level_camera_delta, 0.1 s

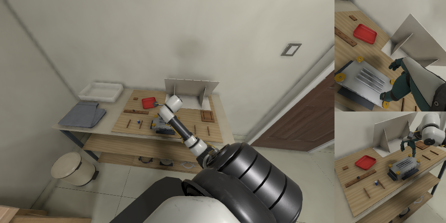R 29 575 529, 0 100 0, 7 0 100, 78, tips 15 0 124, 23 91 125, 6 95 125, -10 40 67, -21 39 60. Base. Head -39 45. Camera 719, 0 72 70, 100 0 0

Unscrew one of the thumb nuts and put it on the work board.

R512501470500530500478t500513500i500488500m500488500r500500499l500500500 B500500500
